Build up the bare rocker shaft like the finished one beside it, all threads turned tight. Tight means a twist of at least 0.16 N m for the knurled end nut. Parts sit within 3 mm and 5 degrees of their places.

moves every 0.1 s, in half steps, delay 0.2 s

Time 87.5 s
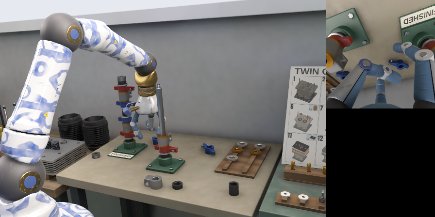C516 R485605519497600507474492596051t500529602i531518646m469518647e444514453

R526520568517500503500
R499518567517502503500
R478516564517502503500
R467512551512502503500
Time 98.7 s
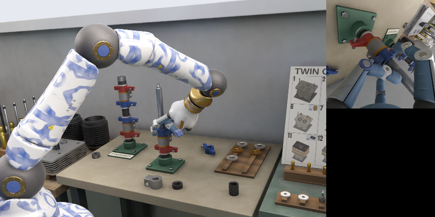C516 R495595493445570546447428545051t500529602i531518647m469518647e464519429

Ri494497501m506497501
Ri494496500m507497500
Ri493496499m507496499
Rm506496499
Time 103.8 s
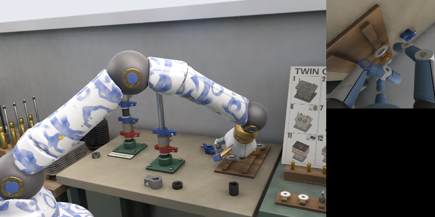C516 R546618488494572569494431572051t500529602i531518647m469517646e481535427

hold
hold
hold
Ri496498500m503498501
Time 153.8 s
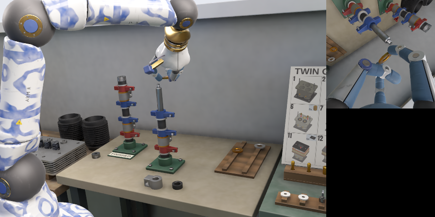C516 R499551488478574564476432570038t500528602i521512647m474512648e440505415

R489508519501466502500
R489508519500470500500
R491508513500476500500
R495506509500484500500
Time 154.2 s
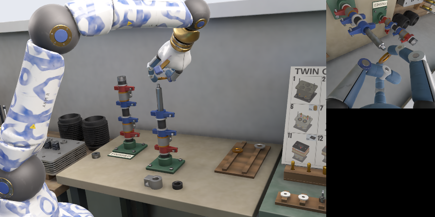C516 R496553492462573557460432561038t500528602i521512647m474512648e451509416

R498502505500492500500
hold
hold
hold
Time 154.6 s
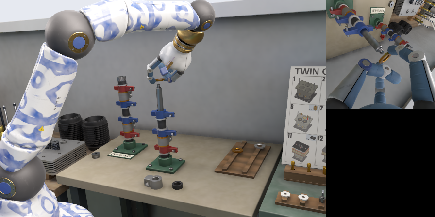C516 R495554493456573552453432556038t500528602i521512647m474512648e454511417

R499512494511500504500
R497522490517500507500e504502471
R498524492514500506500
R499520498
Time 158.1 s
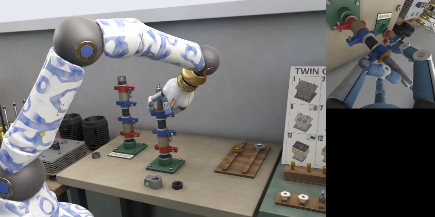C516 R494577492453567558456426551048t500528602i529517646m469516647e459514412

Rm500501500
hold
hold
R507490479500502500500
R515482457500506500500
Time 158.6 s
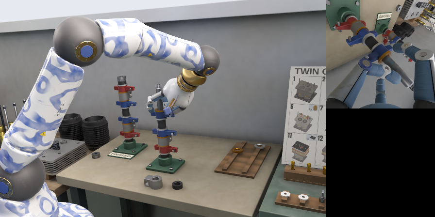C516 R494577492453567558456426551050t500528602i531518646m469518647e459514412

R510484438498506501500
R498496432497504499500
R490514434496502497500
R484536443494500496500
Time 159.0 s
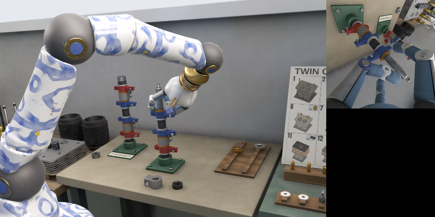C516 R496574481456568559458426553050t500528602i531518646m469518647e454512408

R484564452491498495500
R482586458488498494500
R482596462488498494500
R481600465489496492500
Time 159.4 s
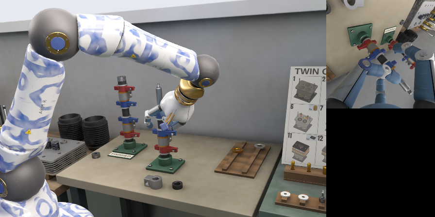C516 R493587470458572555456430556050t500528602i531518646m469518647e451510406

R483594470489496492500
R485584474490496494500
R490564478493496495500
R493544486494498496500
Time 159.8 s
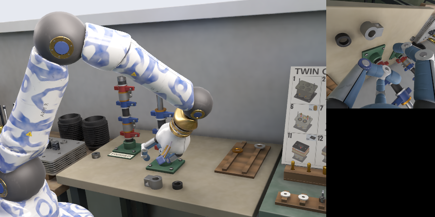C516 R489607463460577549451436560050t500528602i531518646m469518647e454512404

R497520493
R497506499
hold
hold
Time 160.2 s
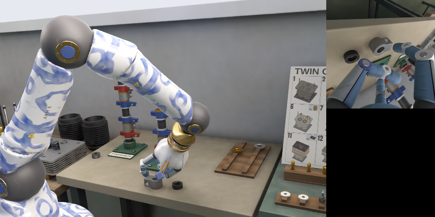C516 R488613461461579547450439561050t500528602i531518646m469518647e456514403

R501520497
R501540497
R502540499
R500526500
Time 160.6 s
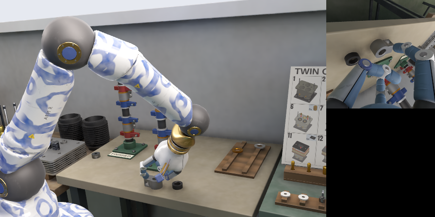C516 R488617461460579547450439561050t500528602i531518646m469518647e459515403

R499514498
hold
R500500500
hold
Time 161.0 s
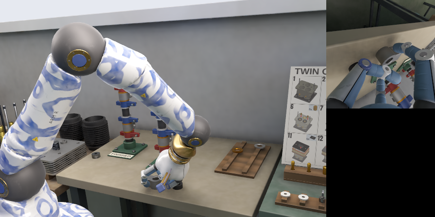C516 R488621461461579547450439561050t500528602i531518646m469518647e461517402

Ri492495501m508496500
Ri494496501m507496501
Ri493496501m507496501
Ri492495500m508495500
Ri491495499m509495499
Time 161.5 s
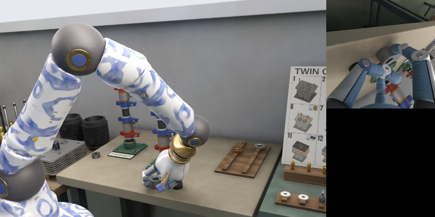C516 R488621461461579547450439561041t500528602i525514647m475514647e461517402

Ri491495499m510495498
Ri490495499m511495498
Ri489496498m511496498
hold
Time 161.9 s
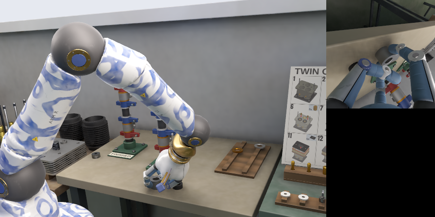C516 R488621461461579547450439561037t500528602i524512649m477512648e461517402

Rm510498497
hold
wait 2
R504486505499506498500
R509468509496516495500
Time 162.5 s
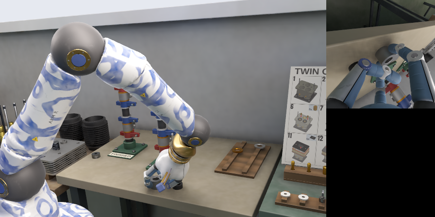C516 R488621461461579547450439561037t500528602i524512649m477511649e461517402

R512446512493524495500
R513434514490530494500
R515426517491532495500
R515422517491534495500
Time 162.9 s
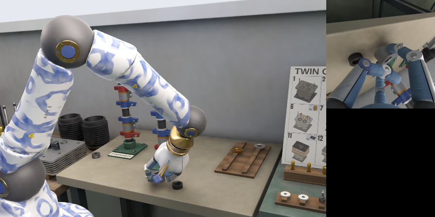C516 R491613463469582549456443569036t500528602i523510649m477511649e450510406

R517422516492536497500
R515422517493536499500
R513424518496536500500
R513424518497536499500
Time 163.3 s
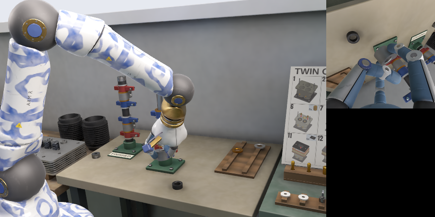C516 R494597466485586549474449582036t500528602i523510649m477511649e435503414

R513424518500536500500
R511424519501536502500
R511426519503538501500
R508428521504536500500
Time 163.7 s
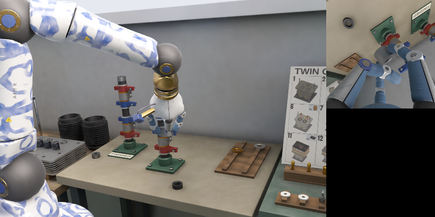C516 R497580470498587549497451587036t500528602i523510649m477511649e423501419

R506432522506536499500
R505432524506536499500
R501436526508536498500
R498442528509536496500e449504529
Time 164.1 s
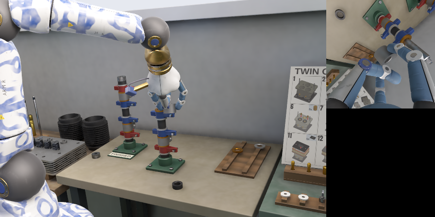C516 R499565475512586550520448583036t500528602i523510649m477511649e413500423

R492448530509536496500e445508533
R488452535511534495500e443510534
R484460536511534495500e439514534
R478472537510534493500
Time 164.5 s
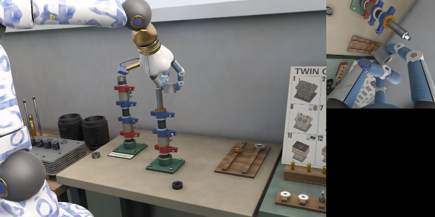C516 R498553481527582550540443572036t500528602i523510649m477511649e401502430

R470486539510532493500
R465496539507528492500
R470506530506522495500
R477510522505514496500
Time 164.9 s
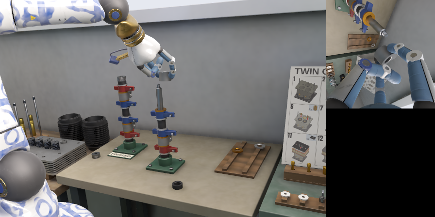C516 R493548489543577547552436556036t500528602i523510649m477511649e387507437

R486508511
R495502503500502500500
hold
hold
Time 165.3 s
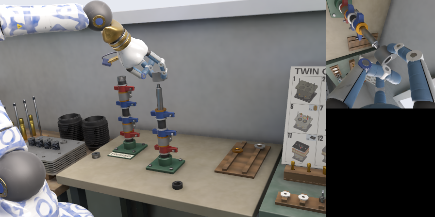C516 R489550493549574545555433550036t500528602i523510649m477511649e382509440

R498510501505500497500
R498520501510502497500
R498522501e492504497
R500520500502500499500e496502502
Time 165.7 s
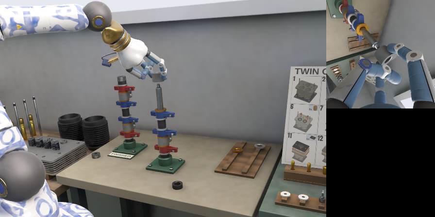C516 R489551493550573547555432548036t500528602i523510649m477511649e381509439

R500518500e498500501
R499518498
R500524500
R500532500
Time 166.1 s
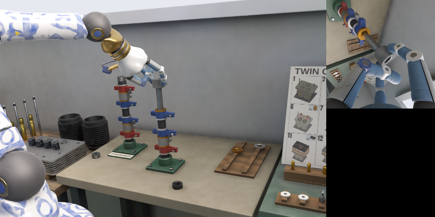C516 R489556493551572548555431546036t500528602i523510649m477511649e381510439

R500548500
R500556500
R499546498e507496497
R499530498
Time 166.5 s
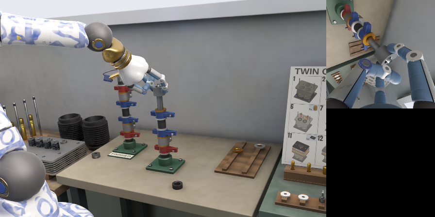C516 R489564494551572548555431546036t500528602i523510649m477511649e382508437

R498522501
R500518500
R499510498
hold
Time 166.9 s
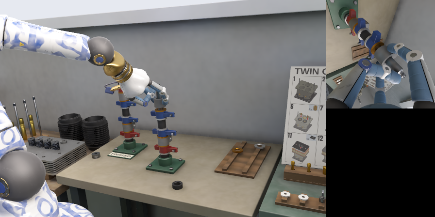C516 R489571493551572548555431546036t500528602i523510649m477511649e384508436

hold
hold
hold
hold
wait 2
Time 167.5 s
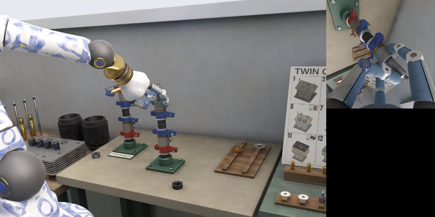C516 R489572493551572548555431546036t500528602i523510649m477511649e384508436

hold
R500498500i509505500m491505500
Ri508505500m493504500
Rm493504499
Ri506505499m493505499
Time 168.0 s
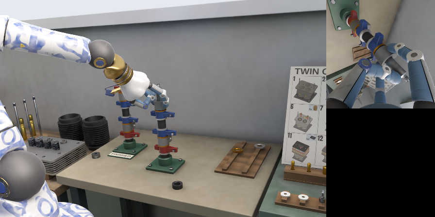C516 R489572493551572548555431546043t500528602i528512649m473513649e384508436

Ri502503498m497503498
Ri500503498
Rm501501499
Ri499501499
